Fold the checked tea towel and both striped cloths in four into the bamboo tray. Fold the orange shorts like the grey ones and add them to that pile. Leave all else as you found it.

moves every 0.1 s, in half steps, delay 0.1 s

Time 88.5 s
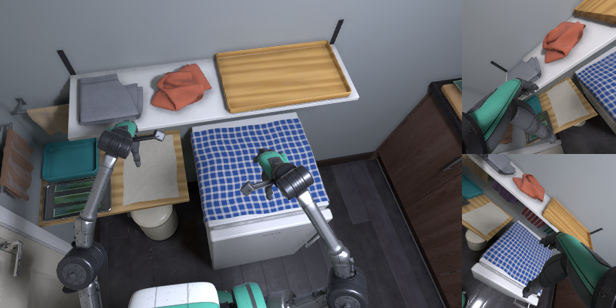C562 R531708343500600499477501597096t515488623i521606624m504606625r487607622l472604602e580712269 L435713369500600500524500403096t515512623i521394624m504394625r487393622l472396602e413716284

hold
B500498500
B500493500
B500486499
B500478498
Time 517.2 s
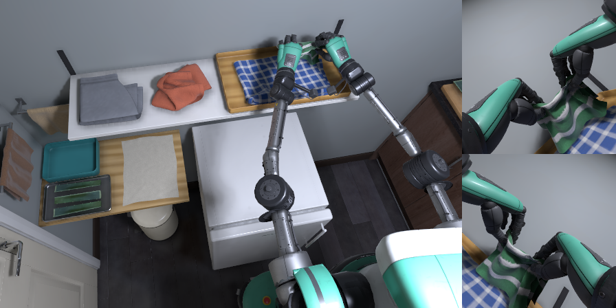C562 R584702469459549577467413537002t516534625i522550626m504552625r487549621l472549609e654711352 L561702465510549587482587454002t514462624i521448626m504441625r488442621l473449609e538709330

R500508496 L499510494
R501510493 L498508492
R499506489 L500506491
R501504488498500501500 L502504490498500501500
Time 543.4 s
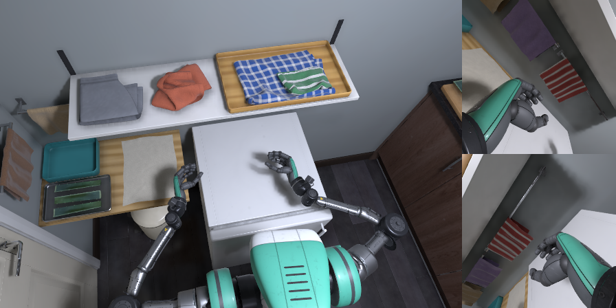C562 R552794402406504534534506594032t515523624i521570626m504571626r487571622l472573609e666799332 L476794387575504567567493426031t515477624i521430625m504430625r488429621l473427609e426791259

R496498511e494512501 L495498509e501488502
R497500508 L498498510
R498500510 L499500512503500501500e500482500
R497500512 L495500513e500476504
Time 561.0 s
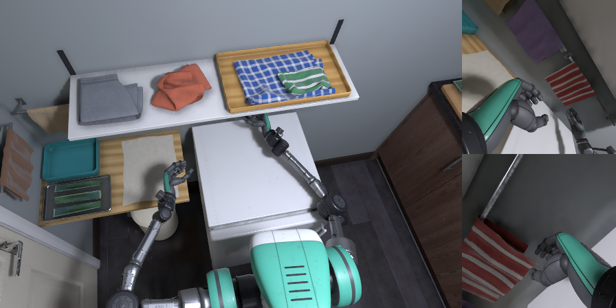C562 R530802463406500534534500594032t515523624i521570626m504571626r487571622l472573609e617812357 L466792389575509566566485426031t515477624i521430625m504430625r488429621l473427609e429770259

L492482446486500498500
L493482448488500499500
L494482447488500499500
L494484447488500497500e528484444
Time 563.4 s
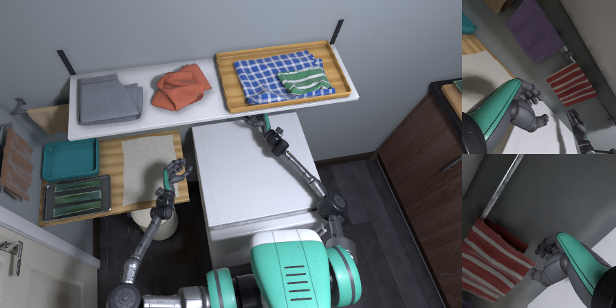C562 R530802463406500534534500594032t515523624i521570626m504571626r487571622l472573609e617812357 L466793394575508565566487426031t515477624i521430625m504430625r488429621l473427609e429766266

L495512567517498503500
L497510568517500503500
L497508568512500503500
L495506567
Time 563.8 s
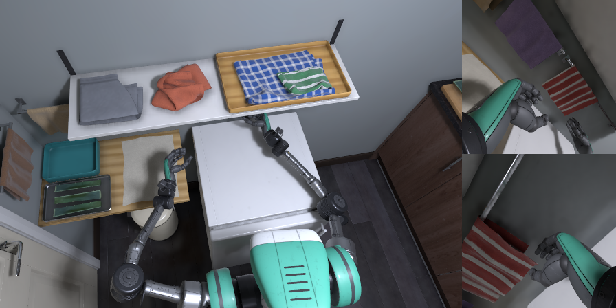C562 R529802463406500534534500594032t515523624i521570626m504571626r487571622l472573609e617812357 L465796408575502566566498425031t515477624i521430625m504430625r488429621l473427609e430770281

L493504568
L493502568
L491502569
L490502567
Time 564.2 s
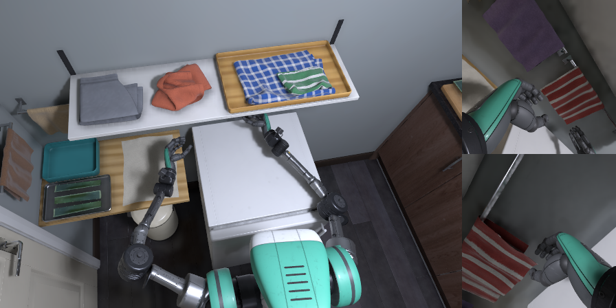C562 R530802463406500534534500594032t515523624i521570626m504571626r487571622l472573609e617812357 L463798422575500566566500425031t515477624i521430625m504430625r488429621l473427609e435769295

L489502565
L489502561
L491500555
L493500550
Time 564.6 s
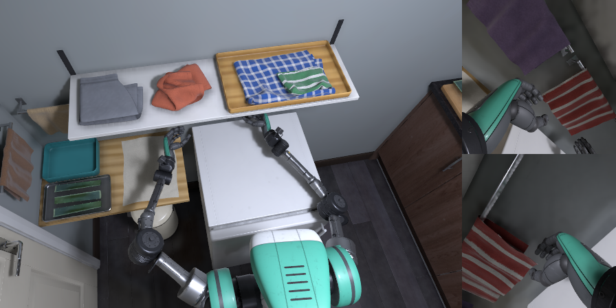C562 R530802463406500534534500594032t515523624i521570626m504571626r487571622l472573609e617812357 L461798436575500566566500425031t515477624i521430625m504430625r488429621l473427609e441771308

L497500535
hold
hold
hold
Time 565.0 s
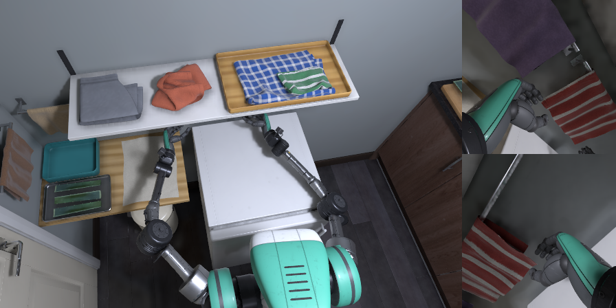C562 R530802463406500534534500594032t515523624i521570626m504571626r487571622l472573609e617812357 L461799443575501566566500425031t515477624i521430625m504430625r488429621l473427609e446772315

hold
L501498502t500501500i500499500m500499500r500499500l500499500
R501500502 L502498504500498500500t500507500i500493500m500493500r500494500l500493500
R499498503 L503500505t500512500i500488500m500488500r500488500l500490500
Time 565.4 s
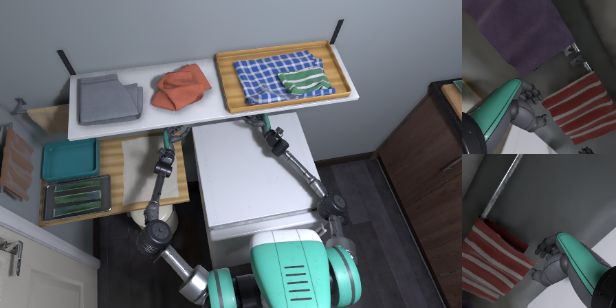C562 R530802463406500534534500594032t515523624i521570626m504571626r487571622l472573609e617812357 L460798443575501566566500425032t515477624i521430625m504430625r488429621l473427609e446772314

R497498504 L503500507497496499500t500512500i500487500m500487500r500488500l500488500
R496500506 L504498509497494499500t500508500m500492500
R497500508 L505498511497492499500
R497498508 L506500513497492499500
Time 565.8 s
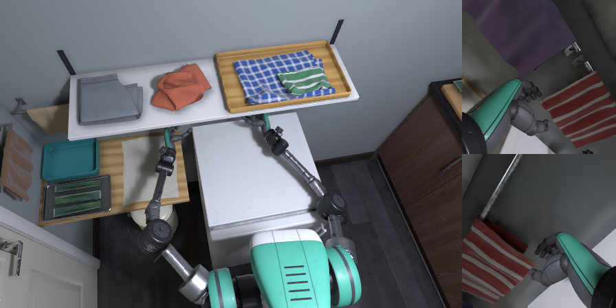C562 R529802464406500534534500594032t515523624i521570626m504571626r487571622l472573609e616812357 L461798445573501569569499427057t515489624i521417626m504416625r488416621l472414609e447772315

R496498506 L506500513497494499500
R495498509 L506498513497494499500
R495500509500502500500 L506498513497494499500
R494500510 L506498513498492501500
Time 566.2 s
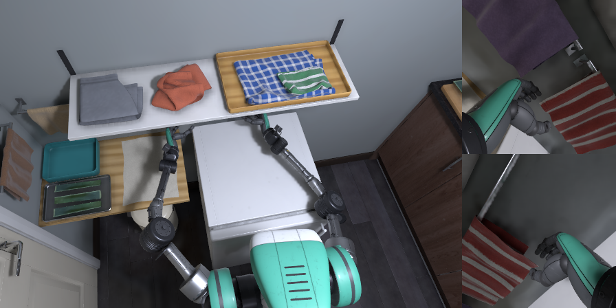C562 R528802466406500534534500594032t515523624i521570626m504571626r487571622l472573609e613810358 L462799448569502572572497431060t515490624i521416625m504416625r488415621l472413609e448773317

R492500511 L506500513498492501500
R490498511 L507498514
R487498511 L505500515
R486498509 L506500517e509516514
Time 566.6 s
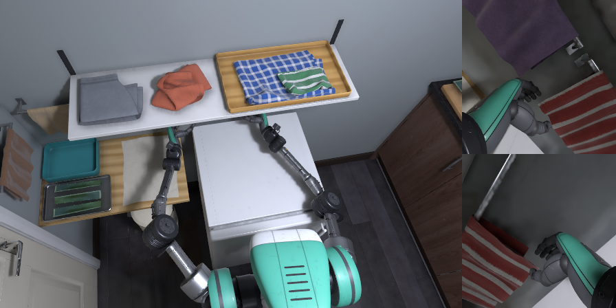C562 R527802468406500535535500594032t515523624i521570626m504571626r487571622l472573609e609809358 L463799451566503575575496434060t515490624i521416625m504416625r488415621l472413609e451772319

R486500507 L506498517e503522507
R487500504 L507498514e501524506
R485498501 L507498510e500520504
R486498498 L511500504e500510500
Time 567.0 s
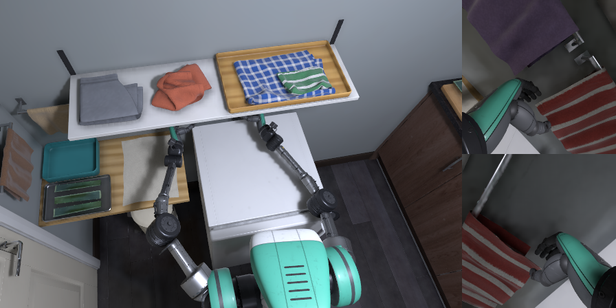C562 R524802470406500535535500594032t515523624i521570626m504571626r487571622l472573609e605807359 L465799455566503575575496434060t515490624i521416625m504416625r488415621l472413609e452776322

R486498498 L512498503e501506502
R483498497 L514496502500500500500e501504502
R481500498 L514500502e501506502
R481500498 L514498502e500506500
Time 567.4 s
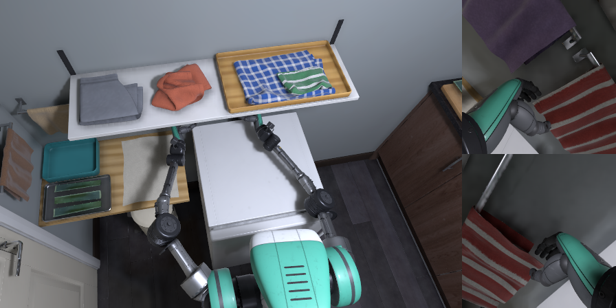C562 R520802470406500535535500594032t515523624i521570626m504571626r487571622l472573609e601807359 L467799456566503575575496434060t515490624i521416625m504416625r488415621l472413609e452778322

R480500496 L515500504e501510502
R481498498 L515498504e501510502
R483498497 L512498503e501508502
R489498496 L509498500e500504500
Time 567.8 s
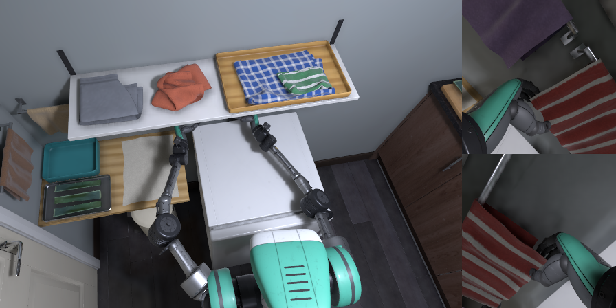C562 R516802469406500535535500594032t515523624i521570626m504571626r487571622l472573609e597807358 L470799456566503575575496434060t515490624i521416625m504416625r488415621l472413609e452779323

R492500497 L507500501e501504502
Le500502500
R499498498
L501498497
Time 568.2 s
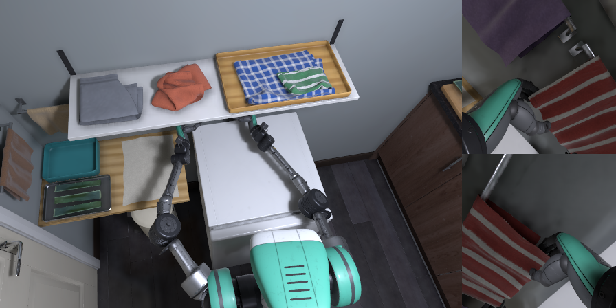C562 R514802469406500535535500594032t515523624i521570626m504571626r487571622l472573609e596807358 L472799457566503575575496434060t515490624i521416625m504416625r488415621l472413609e453780323

hold
hold
Ri500498499m500498499r500499500l500499500 Lt500499500m500501500r500501500
Rt500505500i500494499m500494499r500494500l500495500 Lt500494500i500505500m500505500r500505500l500505500
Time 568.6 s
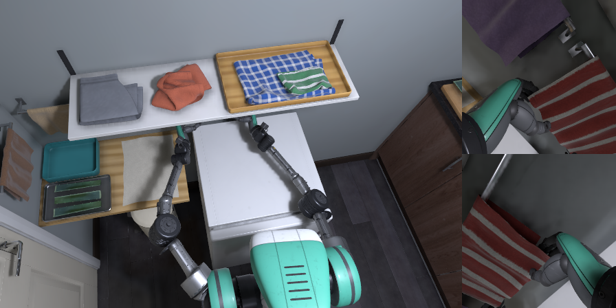C562 R514802469406500535535500594032t515523624i521570626m504571626r487571622l472573609e596807358 L472798457566503575575496434060t515490624i521416625m504416625r488415621l472413609e452780323

Ri500495500
Rm500495500r500494500l501495500 Li500505500m500505500r500505500l500504500
Rt500504500i500496500m500496500r500494500l501495500 Lt500496500i500505500m500505500r500505500l500504500
Rt500504500i500495500m500496500r500494500l500495500 Lt500496500i500505500m500505500r500505500l500504500
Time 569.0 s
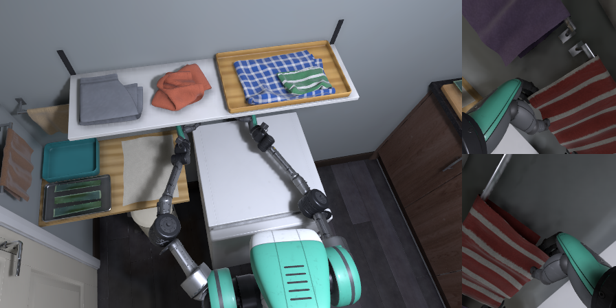C562 R514802469406500535535500594022t515528624i521565625m504565625r487565622l472568609e596807358 L472799457566503575575496434050t515485624i521420625m504421625r488420621l473418609e452780323

Ri500495500m500495500r500494500l500495500 Li500505500m500505500r500505500l500504500
Rt500504500i500495500m500496500r500494500l500495500 Lt500496500i500505500m500505500r500505500l500504500
Rt500504500i500495500m500496500r500494500l500495500 Lt500496500i500505500m500505500r500505500l500504500
Rt500504500i500495500m500495500r500494500l500495500 Lt500496500i500505500m500505500r500505500l500504500
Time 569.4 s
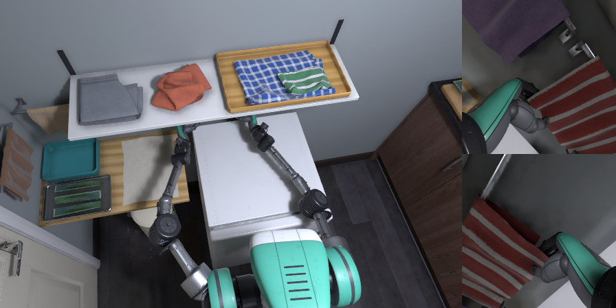C562 R514802469406500535535500594013t515532624i521559625m504559625r487558622l473562609e596807358 L472799457566503575575496434039t515481624i521426626m504427625r488427621l473423609e452780323

Rt499504500i500495500r500494500l500495500 Lt500496500i500505500m500505500r500505500l500505500
Rt499504500i500495500m500495500r500494500l500495500 Lt500496500i500506500m500505500r500505500l500505500
Rt500504500i500494500m500495500r500495499l500495500 Lt500495500i500506500m500505500r500505500l500505500
Rt500505500i500494499m500495500l500495500 Lt500495500i500506500m500505500r500505500l500505500
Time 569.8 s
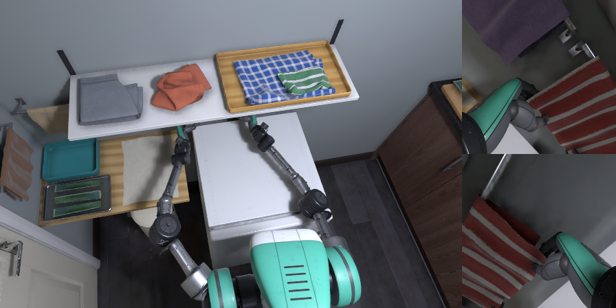C562 R514802469406500535535500594002t515537624i521553626m504554625r487550622l472555609e596807358 L472799457566503575575496434028t515476625i521433626m504433625r488433621l473429609e452780323

Rt500505500i500494499m500495500l500495500 Lt500495500i500506500m500505500r500505500l500505500
Rt500507500m500495500 Lt500495500i500506500m500505500r500505500l500505500
Rt500506498i499496499m500498499 Lt500495500i500506500m500505500r500505500l500505500
Rt501513496i499494498m500496498 Lt500495500i500506500m500505500r500505500l500505500
